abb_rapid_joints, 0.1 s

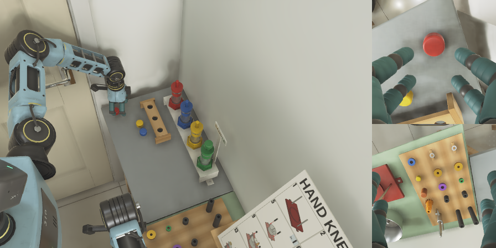R joints 92 13 -82 119 96 -97 17, 284 29 282, 0 0 -100, 0 100 0, 112, tips 19 -66 131, 19 66 131, -19 66 131, -19 -66 131. L joints 63 104 -106 92 -83 48 67, 244 601 42, 0 0 -100, 12 99 0, 43, tips 18 30 131, 19 -29 131, -19 -30 131, -19 29 131. Torso joints 743. Base. Camera 359 -248 1308, 9 51 -85, 100 -8 5
T_ROB_R: MoveAbsJ [91.8,13.0,-81.6,119.4,95.9,-96.7,16.9], vmax, fine, tool0;
T_ROB_R: g_MoveTo 111.7;
T_ROB_R: Set_thumb [18.6,-65.9,131.2];
T_ROB_R: Set_index [18.6,65.7,131.2];
T_ROB_R: Set_middle [-18.6,65.7,131.2];
T_ROB_R: Set_ring [-18.6,-65.7,131.2];
T_ROB_L: MoveAbsJ [63.3,104.4,-105.9,91.6,-82.7,47.9,66.6], vmax, fine, tool0;
T_ROB_L: g_MoveTo 43.2;
T_ROB_L: Set_thumb [18.4,29.9,131.3];
T_ROB_L: Set_index [18.6,-29.4,130.9];
T_ROB_L: Set_middle [-18.6,-29.8,131.2];
T_ROB_L: Set_ring [-18.6,29.4,131.5];
Set_torso [743.2];
Set_base [0.0,0.0,0.0];

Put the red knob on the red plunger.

T_ROB_R: MoveAbsJ [91.8,12.9,-81.7,119.3,95.9,-96.7,16.9], vmax, fine, tool0;
T_ROB_L: MoveAbsJ [62.4,102.2,-107.4,90.1,-82.6,45.6,66.6], vmax, fine, tool0;
T_ROB_L: g_MoveTo 36.7;
T_ROB_L: Set_thumb [18.4,27.9,130.3];
T_ROB_L: Set_index [18.6,-27.5,130.9];
T_ROB_L: Set_middle [-18.6,-27.8,130.2];
T_ROB_L: Set_ring [-18.6,26.4,130.5];
Set_base [0.0,-0.1,0.0];
